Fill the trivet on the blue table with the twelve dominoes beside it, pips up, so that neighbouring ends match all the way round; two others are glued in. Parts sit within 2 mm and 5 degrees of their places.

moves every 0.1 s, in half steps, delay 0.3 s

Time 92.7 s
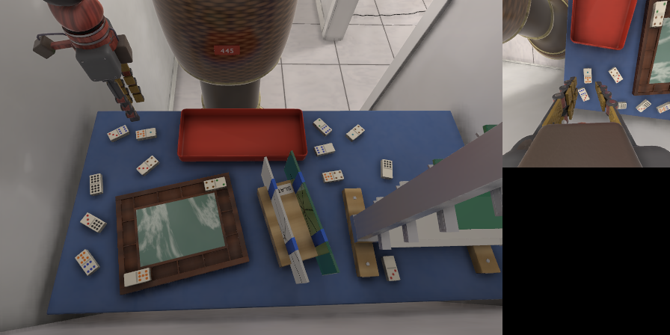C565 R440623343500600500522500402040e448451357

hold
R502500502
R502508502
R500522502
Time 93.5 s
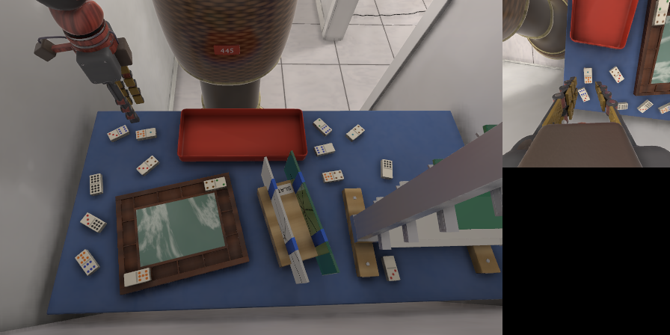C565 R439626343500600500522500402040e446455354

R502514502
Re483506474
Re485500476
Re485500476
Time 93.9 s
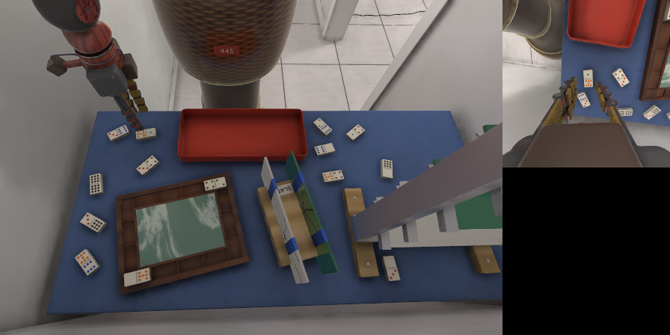C565 R439634343500600500522500402040e444461351

R502498502
Re485500476
hold
hold
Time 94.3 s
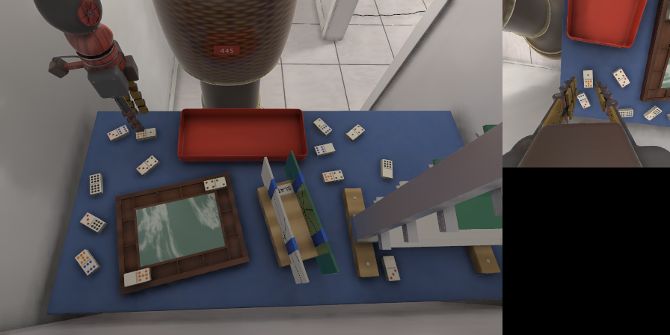C565 R439634343500600500522500402040e444461351

R502500500
R502506498
R502516496500498500500
R502522496
R500528496
R502528498
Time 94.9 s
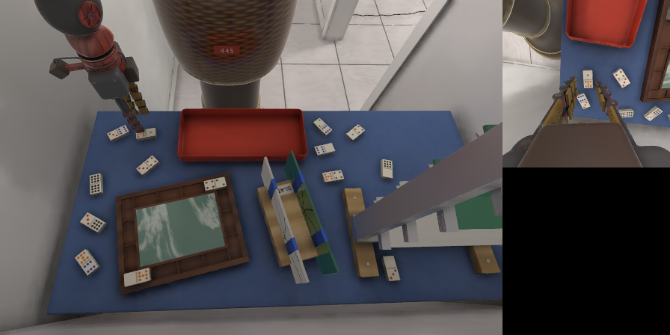C565 R439636342500600500522500402040e443463350

R502528500
R502524502
R502520502
R502514500498500500479
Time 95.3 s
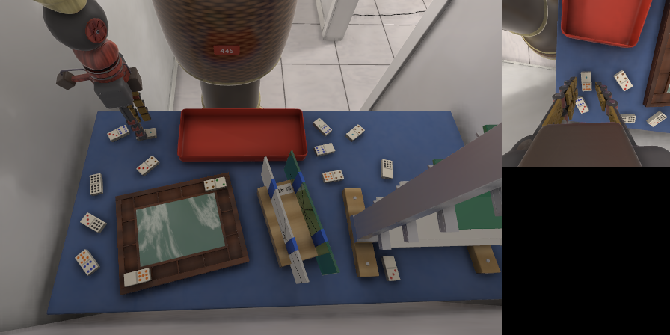C565 R439642341500600500523500403040e442469347

R502506502
R500500502
R502498502
hold
